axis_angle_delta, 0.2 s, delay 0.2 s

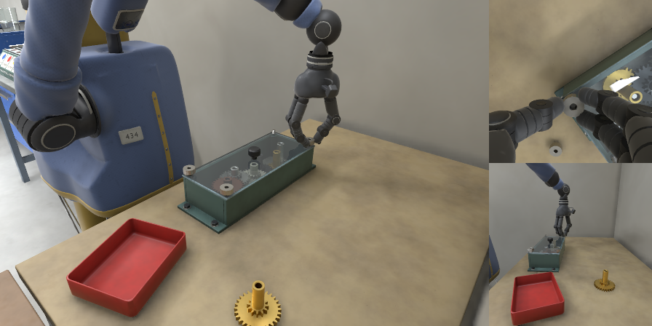R 596 210 923, 0 -1 -100, -61 -79 1, 15, tips 0 -19 176, 15 18 178, -15 18 178. Base. Camera 1000 -501 1283, -58 65 -48, 74 67 0

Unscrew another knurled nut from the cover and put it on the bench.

position: -0.2 0.1 0.2; rotation: 0.00 0.01 1.00 51.6; gripper: 0.0; thumb: 0.0 2.8 -1.4; index: 0.0 -2.1 -0.9; middle: 0.0 -2.2 -0.9
base: 0.0 0.0 0.0
